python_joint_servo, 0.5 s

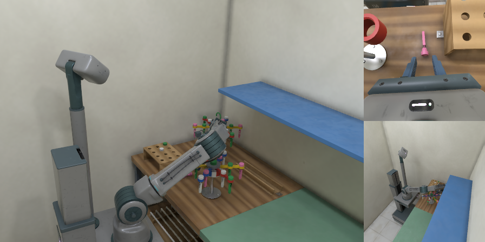R joints 10 56 64 81 -25 98 47, 473 227 49, -57 -8 -82, -13 99 0, 38. Torso joints 377. Base. Camera -287 -1035 934, 43 81 -40, 89 -46 3
arm.servo_j([0.182, 0.982, 1.113, 1.406, -0.435, 1.717, 0.823])
arm.gripper.move(0.038)
torso.move(0.377)
base.move(0.000, 0.000, 0.000)

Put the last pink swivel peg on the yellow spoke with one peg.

arm.servo_j([0.200, 0.987, 1.096, 1.515, -0.435, 1.627, 0.842])
